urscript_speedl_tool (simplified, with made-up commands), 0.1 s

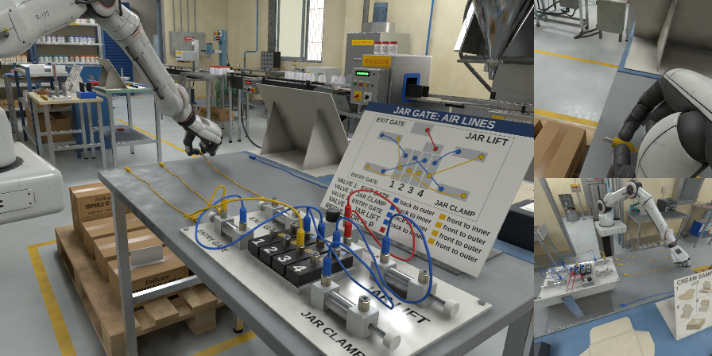R -234 369 1482, -22 89 41, 88 -1 47, 0, tips 24 52 155, 26 78 157, 9 64 89, -14 61 79, -31 59 72. Base. Camera 390, 1 29 96, 100 -2 0

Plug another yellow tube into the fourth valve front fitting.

speedl(in_tool([-0.010, 0.000, 0.010, 0.00, 0.00, 0.00]), a=5)
rq_move(255)
set_thumb([-0.001, -0.010, 0.011])
set_index([0.000, 0.020, 0.010])
set_middle([0.000, 0.000, 0.000])
set_ring([0.000, 0.000, 0.000])
set_little([0.000, 0.000, 0.000])
set_base([0.000, 0.000, 0.00])
